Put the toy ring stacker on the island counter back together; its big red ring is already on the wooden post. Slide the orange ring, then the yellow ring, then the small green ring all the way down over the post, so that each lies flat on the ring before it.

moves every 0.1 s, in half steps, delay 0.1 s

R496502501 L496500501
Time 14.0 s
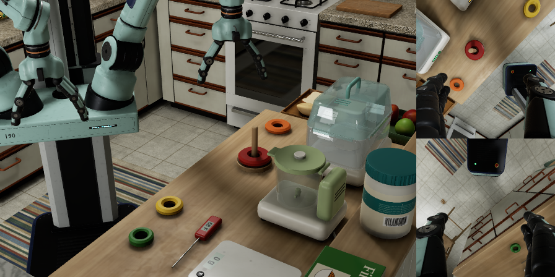C529 R388674598500600500598500518152t500408677i515590678m485590678e320589656 L514665640500600500402500482152t500592677i515409678m485409678e461587714

L504510507t500496500i500504500m500504500
R498502500 L516526519t500493500i500508500m500508500
L530544535t500490500i500510500m500510500
L540560547t500489500i500510500m500510500
L548570554t500491500i500510500m500510500
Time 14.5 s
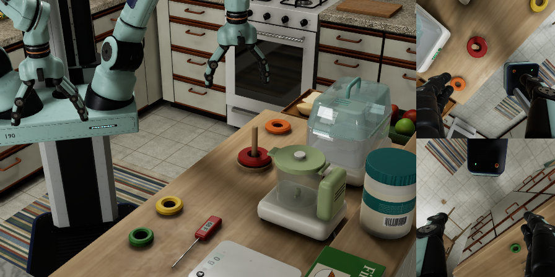C529 R388674598500600500598500518152t500408677i515590678m485590678e320589656 L519672645500600500402500482142t500583677i515419678m485419678e462587714

L548574555t500493500i500511500m500511500
L548574555t500494500i500511500m500511500
L550574557500500498500t500494500i500509500m500509500
L550574557t500493500i500504500m500504500
L550574557t500493500i500503500m500503500
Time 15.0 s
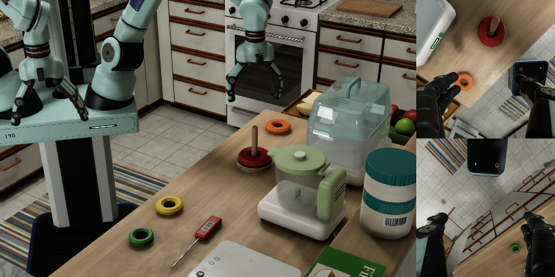C529 R388674598500600500598500518152t500408677i515590678m485590678e320589656 L533691659500600500402500482115t500572677i515434678m485434678e466589714

L550572557t500497501i500506500m500506500
L550570557t500503500i500501500m500501500
L550568557t500501500
L550564555t500499499i500499500m500499500
L540552547t500487500i500508500m500508500
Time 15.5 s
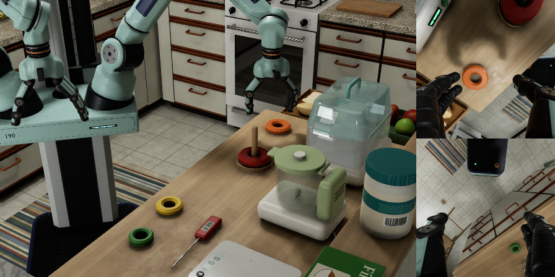C529 R388674598500600500598500518152t500408677i515590678m485590678e320589656 L547710674500600500402500482110t500569677i515436678m485436678e475595712

L527536533t500498500i500499500m500499500
L514520518t500500499i500498500m500498500
L504508507
hold
hold
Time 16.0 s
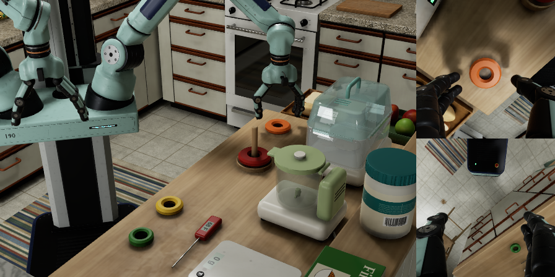C529 R388674598500600500598500518152t500408677i515590678m485590678e320589656 L553717681500600500402500482107t500565676i515436678m485436678e481599711

hold
hold
L496500499
L494500499
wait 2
L498502500t500499501
L500514498t500495501i500503500m500503500
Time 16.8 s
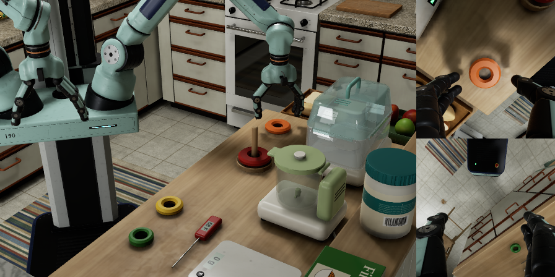C529 R388674598500600500598500518152t500408677i515590678m485590678e320589656 L553717680500600500402500482107t500566676i515436678m485436678e480599711

L502528498t500492501i500506500m500506500
L500540498t500489500i500510500m500510500
L498542500i500511500m500511500
L498536500t500494500i500511500m500511500
L498524500t500496500i500504500m500504500
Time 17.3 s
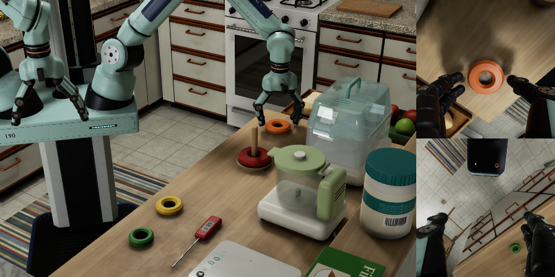C529 R389674598500600500598500518152t500408677i515590678m485590678e320589656 L554724680500600500402500482088t500555677i515445678m485445678e483602709

L496514501t500508500i500505500m500505500
Lt500499499i500505499m500505499
Lt500487498i500514498m500514498
Lt500470495i500523496m500523496
Lt500472496i500522497m500521497
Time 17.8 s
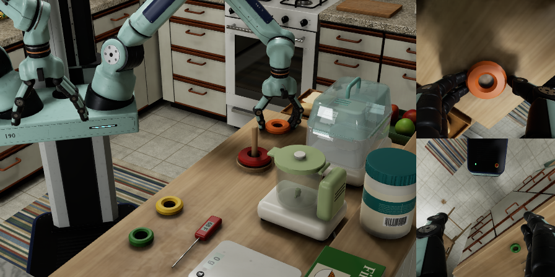C529 R388674598500600500598500518152t500408677i515590678m485590678e320589656 L554728680500600500402500482078t500554676i515454678m485454678e485603708

Lt500476497
L498496498t500483498i500516498m500512499
L495488497t500490500i500511499m500507500
L494474493t500493500i500509500m500504500
L488452480t500495500i500507500m500502500
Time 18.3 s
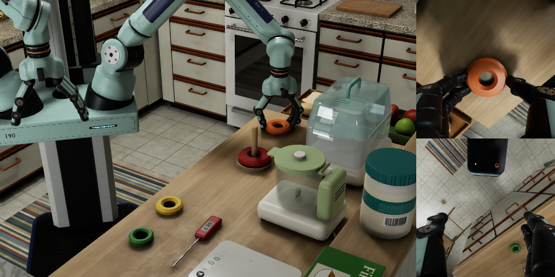C529 R389674598500600500598500518152t500408677i515590678m485590678e320589656 L554727680500600500402500482073t500552676i515454678m485458678e484603708

L480434463t500496500i500506500m500501500
L473424446t500497500i500505499
L468424435m500501500
L467428427t500497500m500500499
L464434424t500496500m500501500
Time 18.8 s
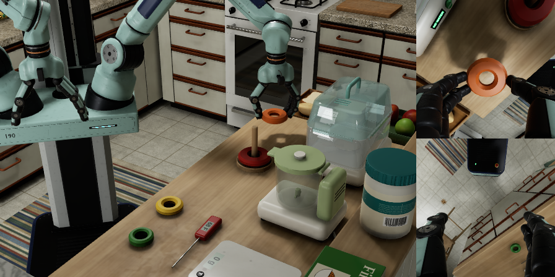C529 R388674598500600500598500518152t500408677i515590678m485590678e320589656 L549710669501600500402501482075t500553677i515454678m485458678e477597708

L461438418t500495500i500507500
L458446415t500494500i500508499m500503500
L457456411t500493500
L456466407i500507499e513518463
L457478409t500494500
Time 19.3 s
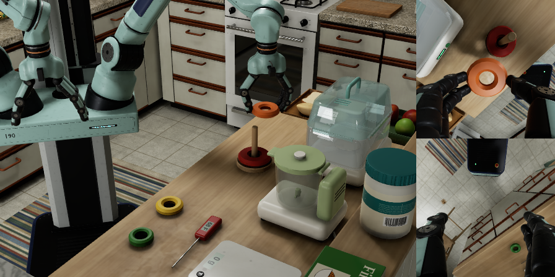C529 R388674598500600500598500518152t500408677i515590678m485590678e320589656 L539694647501600500402501482075t500553677i515455678m485458678e473595704

L460490414t500495500i500506500m500502500
L466498432
L476504454m500501500
L487504478i500507499
Li500506499
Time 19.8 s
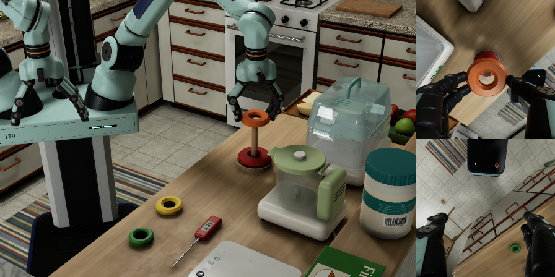C529 R388674598500600500598500518152t500408677i515590678m485590678e320589656 L530692628500600500402500482075t500553677i515454679m485457678e473598695

hold
hold
hold
hold
L495500503
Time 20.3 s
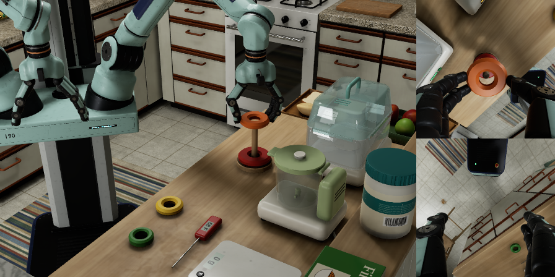C529 R389674598500600500598500518152t500408677i515590678m485590678e320589656 L530692627500600500402500482075t500553677i515454678m485457678e473598694

hold
hold
hold
L499516504
L499534504
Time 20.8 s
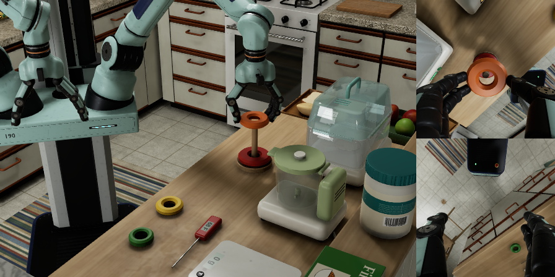C529 R388674598500600500598500518152t500408677i515590678m485590678e320589656 L530692627500600500402500482075t500553677i515454678m485457678e473598694

L499548504
L496554503
L496560501
L496564501
L498564500
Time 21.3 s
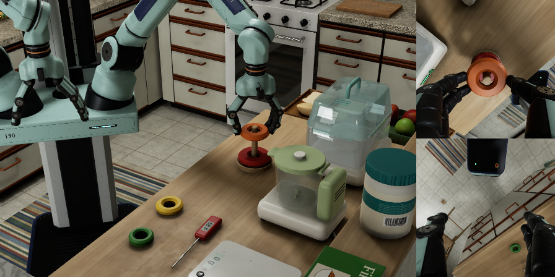C529 R388674598500600500598500518152t500408677i515590678m485590678e320589656 L530704628500600500402500482075t500553677i515454678m485457678e475601692

L496558501
L496546501
L496530501
L498516500
hold
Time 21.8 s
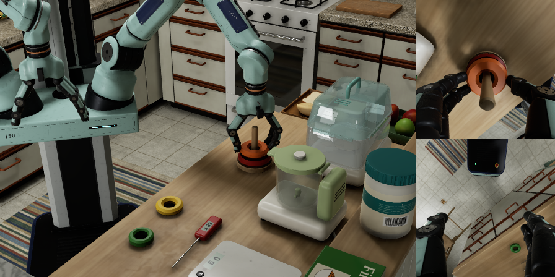C529 R388674598500600500598500518152t500408677i515590678m485590678e320589656 L530718628500600500402500482075t500553677i515454678m485457678e478604689

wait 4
L498500498
hold
hold
hold
L496502501t500497500i500504500
Lt500501500i500501500m500501500
Li500499500m500499500
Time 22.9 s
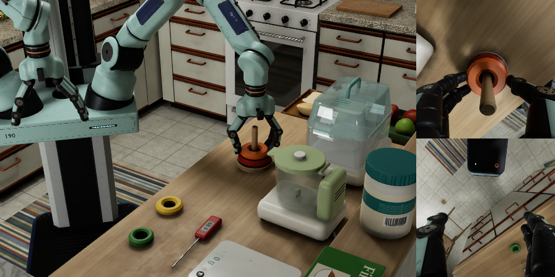C529 R388674598500600500598500518152t500408677i515590678m485590678e320589656 L530719627500600500402500482075t500553677i515454678m485457678e479605688

Lt500501500i500499500
Lt500501500i500499500m500498500
L498498500t500501500i500498500m500498500
Lt500505500i500494500m500494500
L498494498t500508500i500489500m500488500
L495480487m500487500
L492464471t500503500
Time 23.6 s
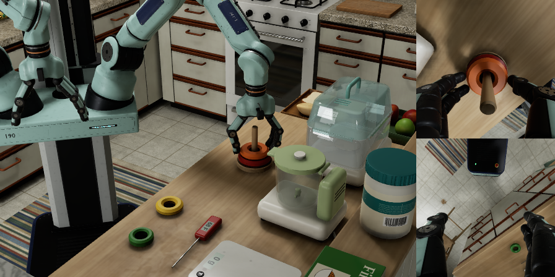C529 R388674598500600500598500518152t500408677i515590678m485590678e320589656 L530718627500600500402500482087t500559677i515448679m485451678e478605688

L479454449
L461452430t500498500
L443460420t500497500
L429474421
L419488423
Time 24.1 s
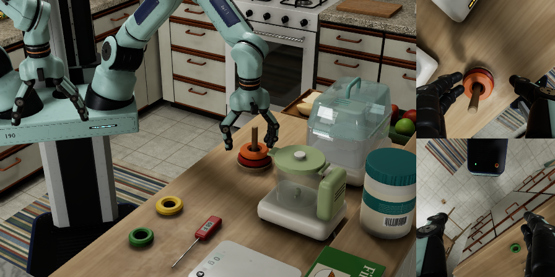C529 R388674598500600500598500518152t500408677i515590678m485590678e320589656 L523707613500600500402500482096t500561677i515442679m485442678e475604683

L414498428
L410506431e488516462
L411512435
L412518438
L410520441
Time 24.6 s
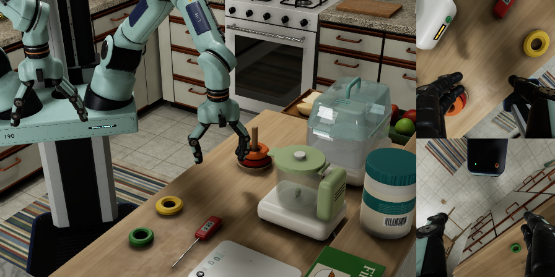C529 R388674597500600500598500518152t500408677i515590678m485590678e320589656 L500707593501600501402501482095t500560677i515442679m485442678e468606672

L411522445
L416524450
L423526452
L424526450
L434524458
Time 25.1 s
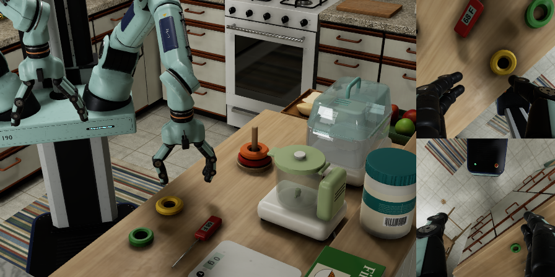C529 R389674598500600500598500518152t500408677i515590678m485590678e321588657 L478713578500600500402500482095t500560677i515442679m485442678e460610661

L453518471
L477510486
hold
hold
L498500502
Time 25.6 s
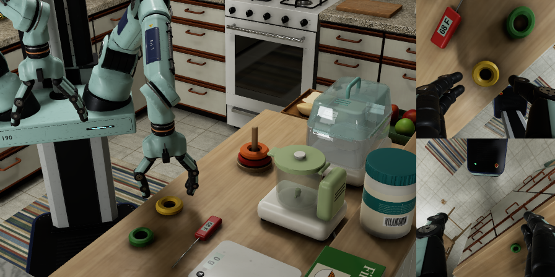C529 R388674598500600500598500518152t500408677i515590678m485590678e321588657 L468717570500600500402500482095t500560677i515442679m485442678e456614654

L496502503t500499500i500501500m500502500
L498514502t500496500i500504500m500505500
L498528502t500492500i500508500m500508500
L498542502t500490500i500510500m500511500
L498546502t500491500i500511500m500512500e510532478
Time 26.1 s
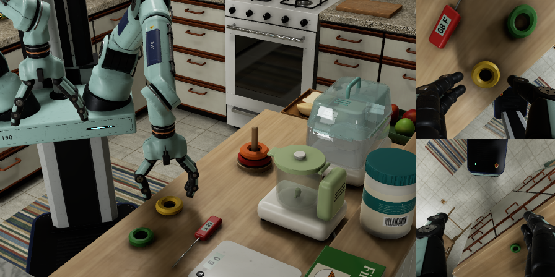C529 R388674598500600500598500518152t500408677i515590678m485590678e321588657 L467719570500600500402500482088t500556677i515445678m485446678e456615654

L499536504t500491500i500505500m500505500e508530480
L501524504t500496500i500505500m500505500e505524483
L498512502t500500499i500501500m500501500e501518485
Lt500494499i500506499m500506499e500516488
Lt500486497i500512498m500512498
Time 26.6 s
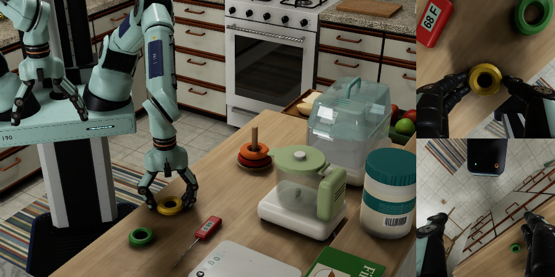C529 R388674598500600500598500518152t500408677i515590678m485590678e321588657 L468727570500600500402500482068t500546677i515455679m485456678e458618652

Lt500479496i500516497m500516497
Lt500483497i500513498m500513498
Lt500486497i500512498
Lt500489499i500509499m500510499
Lt500492499i500508499m500508499
L499502504t500493499i500506499m500506499
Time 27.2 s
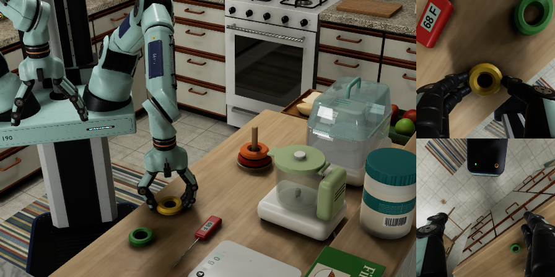C529 R388674598500600500598500518152t500408677i515590678m485590678e321589657 L468727570500600500402500482064t500544676i515457678m485458678e458618652

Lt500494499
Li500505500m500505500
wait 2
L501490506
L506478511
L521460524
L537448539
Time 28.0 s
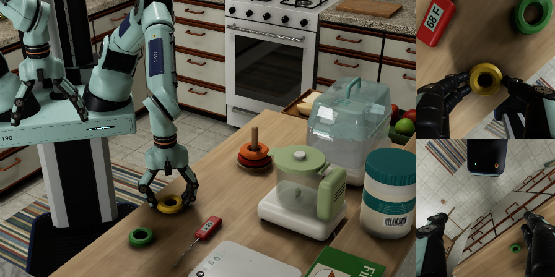C529 R388674598500600500598500518152t500408677i515590678m485590678e321589657 L468726571500600500402500482065t500545676i515457678m485458678e458617653

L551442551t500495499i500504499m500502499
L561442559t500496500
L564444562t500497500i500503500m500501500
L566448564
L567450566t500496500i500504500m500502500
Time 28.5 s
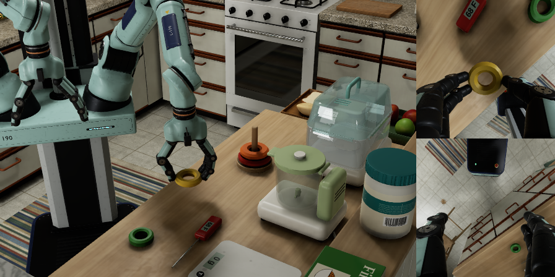C529 R388674598500600500598500518152t500408677i515590678m485590678e321589657 L482711584500600499402500482064t500545676i515457678m485459678e463607667

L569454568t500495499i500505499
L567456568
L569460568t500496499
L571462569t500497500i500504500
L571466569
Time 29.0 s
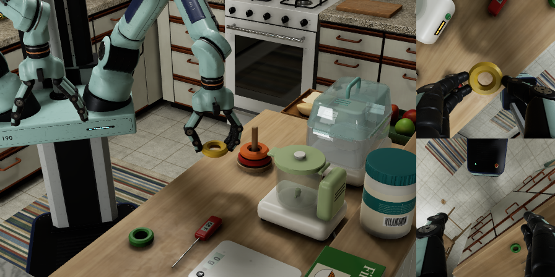C529 R388674598500600500598500518152t500408677i515590678m485590678e321589657 L501699601500600500402500482064t500544676i515457678m485459678e467600681

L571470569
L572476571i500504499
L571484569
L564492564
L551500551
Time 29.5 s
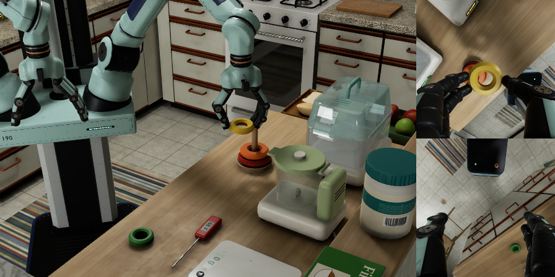C529 R388674598500600500598500518152t500408677i515590678m485590678e321589657 L521691619500600500402500482064t500545677i515457678m485459678e471598692

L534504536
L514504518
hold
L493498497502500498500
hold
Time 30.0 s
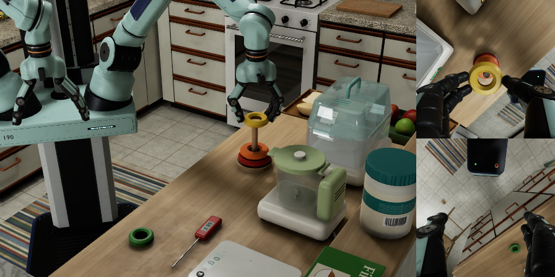C529 R389673598500600500598500518152t500408677i515590678m485590678e321589657 L530692627500600500402500482064t500545677i515457678m485459678e473598694

hold
hold
hold
L492500500
L494500501
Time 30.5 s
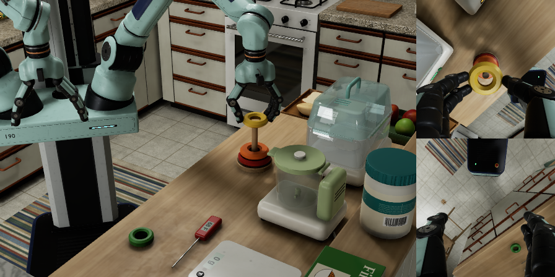C529 R388674597500600500598500518152t500408677i515590678m485590678e320589656 L529692626501600501402501482064t500545677i515457678m485459678e472598693

L494498499
L496498499
L496500503498500500500
hold
hold
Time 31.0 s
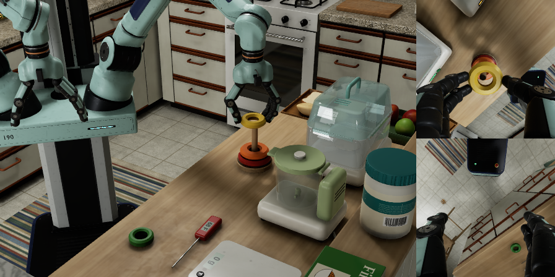C529 R388674597500600500598500518152t500408677i515590678m485590678e321589657 L528691625501600500402501482064t500545677i515457678m485459678e472598693

hold
L499518504
L499536506e518516488
L499552506e522520485
L499560504e521522481
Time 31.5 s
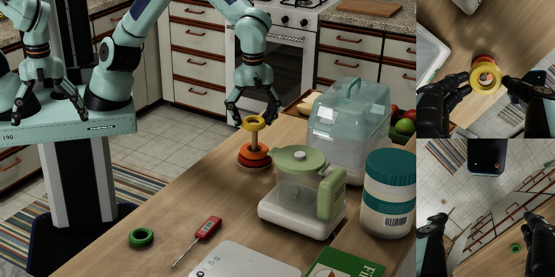C529 R388674598500600500598500518152t500408677i515590678m485590678e321589657 L528695626501600500402501482064t500545677i515457678m485459678e473598693

L496564503
L496562501
L496548501
L494534499
L494516499
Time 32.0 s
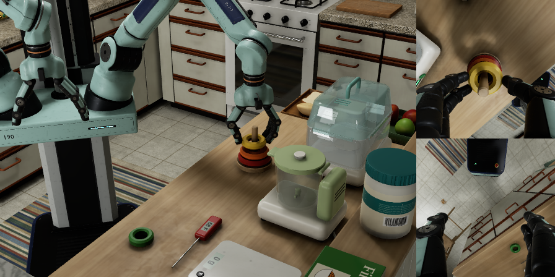C529 R389674598500600500598500518152t500408677i515590678m485590678e321589657 L529711626500600500402500482064t500545677i515457678m485459678e476602690

hold
hold
hold
R494502499
L496500503
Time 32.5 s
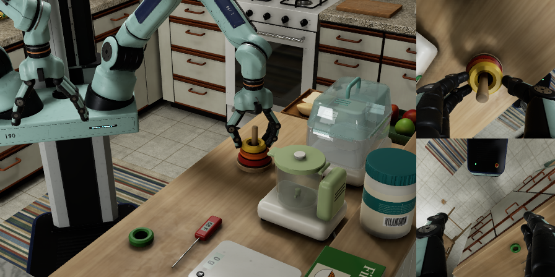C529 R388674598500600500598500518152t500408677i515590678m485590678e320589656 L528713626501600500402501482064t500545677i515457678m485459678e476603689

L499502504t500498500i500502500m500501500
Lt500501500i500501500m500501500
R499500504 Li500499500m500499500
Lt500501500
Lt500501500i500498500m500498500
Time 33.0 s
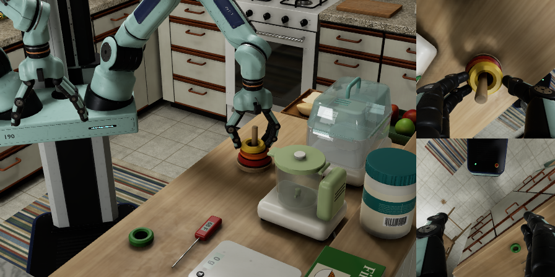C529 R388674598500600500598500518152t500408677i515590678m485590678e320589656 L528713626501600500402501482066t500546677i515457678m485459678e477603689

Li500498500m500498500
L496498501t500505500i500495500m500494500
L496496499t500507500i500492500m500490500
L494486491i500494500
L494472479t500503500
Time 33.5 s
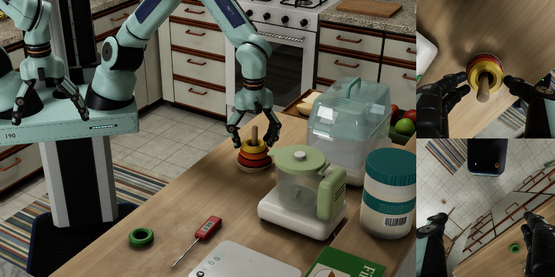C529 R389673598500600500598500518152t500408677i515590678m485590678e320589656 L529713626501600500402501482075t500550677i515452678m485454678e476603689

L488462460
L475456438
L459462421
L444472414
L433486414
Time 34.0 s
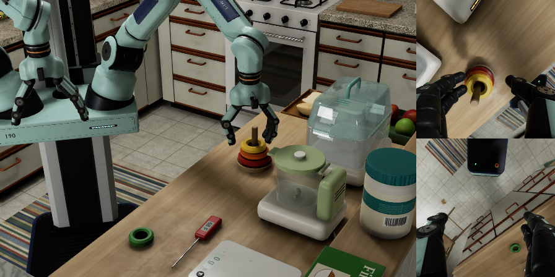C529 R388673598500600500598500518152t500408677i515590678m485590678e320589656 L524703613501600500402501482082t500553677i515449678m485448678e474603683

L428496417498500498500
L425504422495500497500
L425508423493500497500
L424512428491500498500
L424514430491500498500
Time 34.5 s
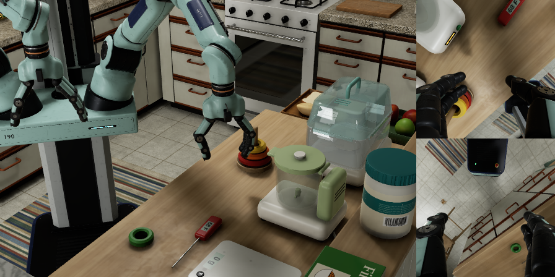C529 R388674597500600500598500518152t500408677i515590678m485590678e320589656 L505702591502600498402502482083t500553677i515449678m485448678e467607671

L427516433491500498500
L428518435491500498500e482526453
L428518435491500498500
L422520430491500498500
L416522427491500498500
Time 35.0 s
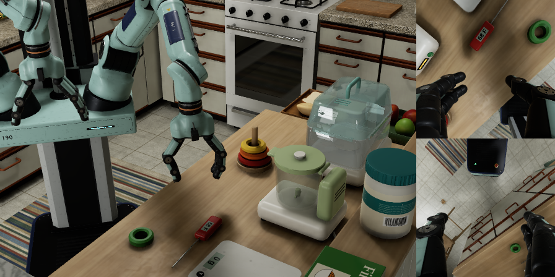C529 R389673598500600500598500518152t500408677i515590678m485590678e321588657 L485706571504600491402503482083t500553677i515449678m485448678e461610662

L418522427493500497500
L420522429493500497500
L424522430493500497500
L427520431493500497500
L427520431
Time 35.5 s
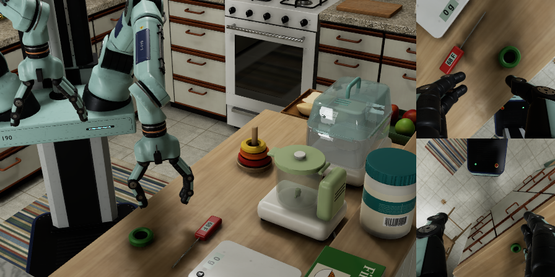C529 R388674598500600500598500518152t500408677i515590678m485590678e321588657 L464712551506599486402504481083t500553677i515449678m485448678e450618648

L437518441496500499500
L455512458
L475506477
hold
hold
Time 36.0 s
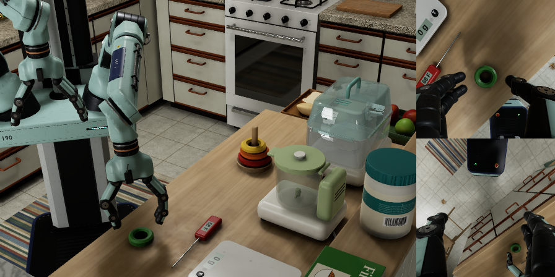C529 R388674598500600500598500518152t500408677i515590678m485590678e321588657 L450716537507599484402504481083t500553677i515449678m485448678e440629637

hold
hold
L498500502
L498502502t500498500i500502500m500502500
L498516502t500495500i500505500m500505500
